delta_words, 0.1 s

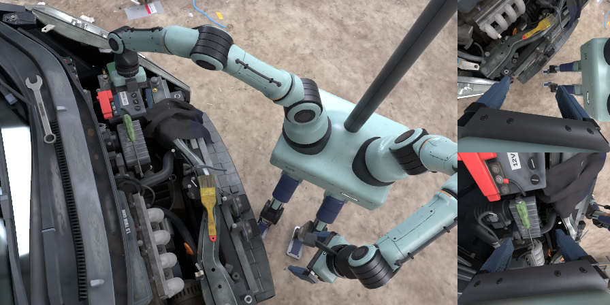R -205 1087 711, 7 92 -38, 94 7 33, 87. L 279 959 225, -28 91 31, 62 -7 78, 94. Camera 1982, 8 89 46, 100 -9 0

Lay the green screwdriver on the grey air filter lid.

R right 46 up 56 away 19 tipaway 0 open 5 L right 0 tipaway 0
